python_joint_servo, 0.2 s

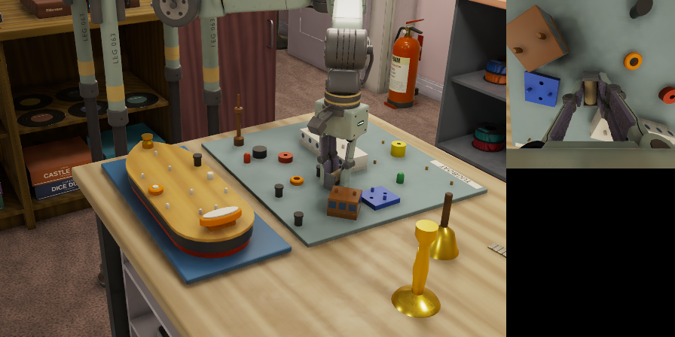R joints -48 98 96 89 82 84 35, 789 35 32, 0 0 -100, -97 -25 0, 23. Torso joints 584. Base. Camera 1593 -656 587, -75 47 -46, 53 85 0
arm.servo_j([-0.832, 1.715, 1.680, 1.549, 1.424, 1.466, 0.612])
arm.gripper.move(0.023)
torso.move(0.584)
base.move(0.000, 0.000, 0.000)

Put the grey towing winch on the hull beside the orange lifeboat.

arm.servo_j([-0.815, 1.741, 1.654, 1.546, 1.398, 1.493, 0.613])
arm.gripper.move(0.013)
